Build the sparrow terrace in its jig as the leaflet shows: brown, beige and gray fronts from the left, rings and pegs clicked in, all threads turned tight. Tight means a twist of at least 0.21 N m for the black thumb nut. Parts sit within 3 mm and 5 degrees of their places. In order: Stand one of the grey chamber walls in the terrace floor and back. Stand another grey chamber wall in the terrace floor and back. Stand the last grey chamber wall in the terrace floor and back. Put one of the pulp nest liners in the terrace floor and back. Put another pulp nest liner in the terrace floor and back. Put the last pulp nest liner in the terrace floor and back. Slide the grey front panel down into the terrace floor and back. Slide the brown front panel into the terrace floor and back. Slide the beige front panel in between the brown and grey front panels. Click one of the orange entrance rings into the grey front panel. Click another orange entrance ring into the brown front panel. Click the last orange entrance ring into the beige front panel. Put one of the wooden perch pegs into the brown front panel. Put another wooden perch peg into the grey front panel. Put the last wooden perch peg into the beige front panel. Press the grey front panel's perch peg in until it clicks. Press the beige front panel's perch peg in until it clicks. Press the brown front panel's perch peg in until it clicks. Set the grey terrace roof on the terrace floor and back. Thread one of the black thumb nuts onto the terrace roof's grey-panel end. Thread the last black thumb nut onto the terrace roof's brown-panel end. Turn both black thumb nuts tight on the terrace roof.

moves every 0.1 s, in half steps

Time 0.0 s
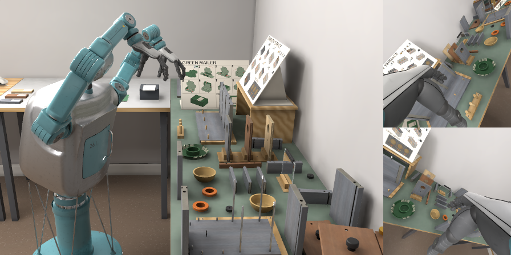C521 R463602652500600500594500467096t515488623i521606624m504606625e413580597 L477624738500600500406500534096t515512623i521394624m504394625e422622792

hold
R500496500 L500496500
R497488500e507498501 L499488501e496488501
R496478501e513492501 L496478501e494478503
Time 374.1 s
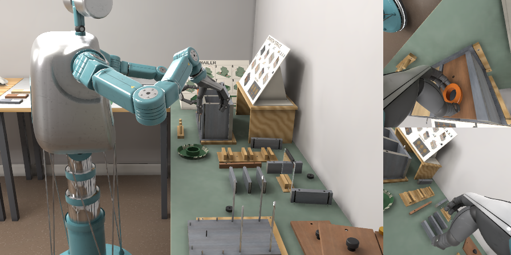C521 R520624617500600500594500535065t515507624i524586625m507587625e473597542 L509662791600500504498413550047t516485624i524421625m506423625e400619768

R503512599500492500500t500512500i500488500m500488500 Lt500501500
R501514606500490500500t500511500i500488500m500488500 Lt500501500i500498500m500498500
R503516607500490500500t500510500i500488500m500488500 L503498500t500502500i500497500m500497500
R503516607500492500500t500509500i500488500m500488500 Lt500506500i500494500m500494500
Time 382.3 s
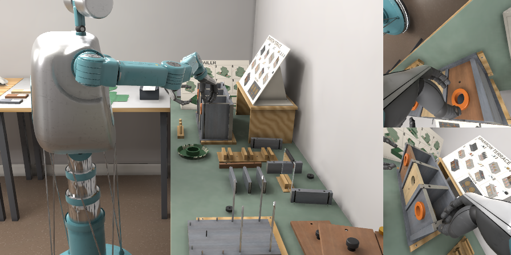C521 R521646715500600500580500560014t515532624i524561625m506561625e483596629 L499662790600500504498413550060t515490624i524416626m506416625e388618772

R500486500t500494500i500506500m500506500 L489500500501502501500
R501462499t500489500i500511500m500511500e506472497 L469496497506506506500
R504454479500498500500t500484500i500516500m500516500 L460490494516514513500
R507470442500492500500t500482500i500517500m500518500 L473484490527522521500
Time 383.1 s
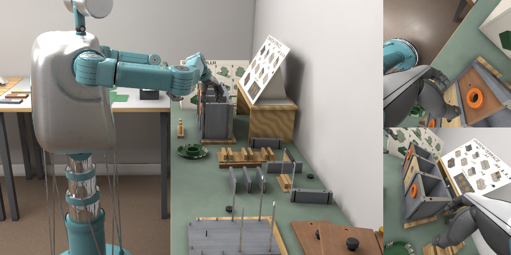C521 R524641694501600500574499567069t515505625i524589625m506589626e491594605 L491657786595526482529406517060t515490624i524416626m506416625e386607777

R507522417499488501500e509508412 L490476487538530530500e525466506
R507518434499492501500 L492476486538532530500
R504512459499494501500 L492476486538532530500
R501504482 L490478484538530530500
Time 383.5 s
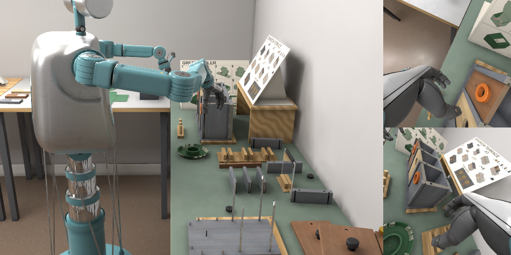C521 R525645679500600500569500572070t515504625i524589625m506589626e492596591 L488652783579555473551417478060t515490624i524416626m506416625e391600778

L492478483537530528500
L493476484537532528500
L493476482538532530500
L493478482538530530500
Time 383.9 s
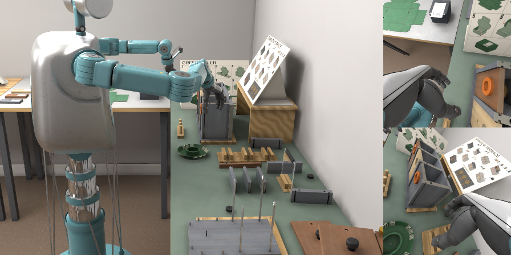C521 R525645679500600499569500572070t515504625i524589625m506589626e492596590 L485648779559577476557439445060t515490624i524416626m506416625e398597777

L493478482538530530500
L493478482538530530500
L492480480537532528500e534480489
L492480480535534527500e530478490
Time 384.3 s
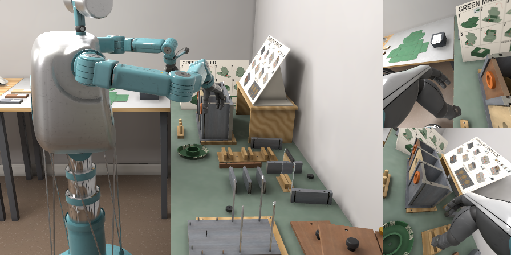C521 R525645679500600499569500572070t515504625i524589625m506589626e492596590 L483644776537592488551470420060t515490624i524416626m506416625e406593775

L489478480532538524500
L487478479528544520500
L487478479523548514500
L486478480516552510500
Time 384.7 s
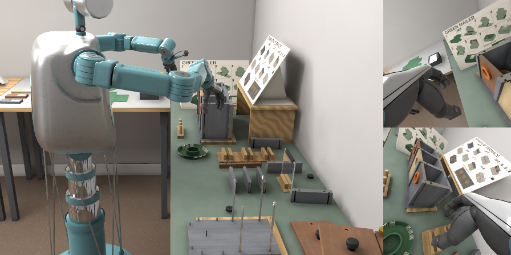C521 R525645679500600499569500572070t515504625i524589625m506589626e492596590 L479640772522597498524492403060t515490624i524416626m506416625e408590774

L486478480511554509500
L484478482507556507500
L484480482504556507500
L486478483506556506500e458482514
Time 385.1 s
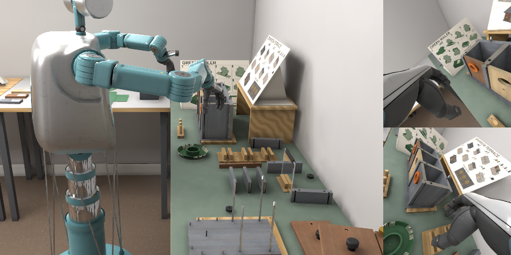C521 R525645679500600499569500572070t515504625i524589625m506589626e492596590 L476635768516599496484498401060t515490624i524416626m506416625e400588777

L487478482506556506500e455480514
L486478480506556506500
L484478482507556507500
L484478482507556507500
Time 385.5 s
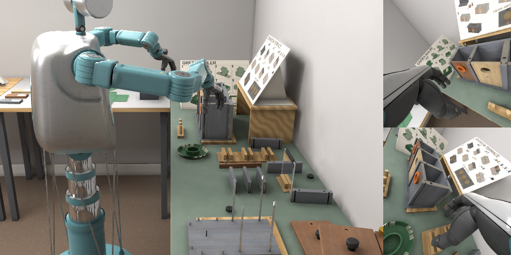C521 R525645679500600499569500572070t515504625i524589625m506589626e492596590 L473631764509600496446502416060t515490624i524416626m506416625e391584780

L486478480504556507500
L486478480504556507500
L484478482506556506500
L484478482506556506500
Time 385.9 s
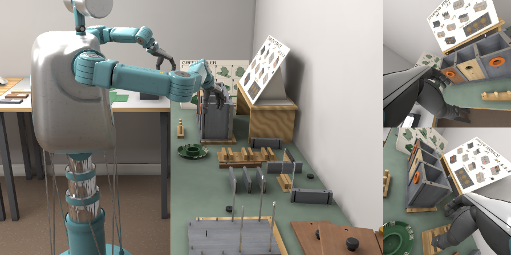C521 R525645679500600499569500572070t515504625i524589625m506589626e492596590 L469626760503600498417501445060t515490624i524416626m506416625e383583781

L489480483506548506500
L492486486504538504500
L494492492503524503500
L497496497
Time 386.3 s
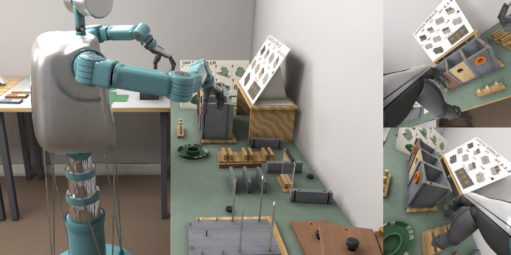C521 R525645679500600499569500572070t515504625i524589625m506589626e492596590 L468623757500600500406500466060t515490624i524416626m506416625e379582781

hold
hold
B500499500
B501493496
B503482488
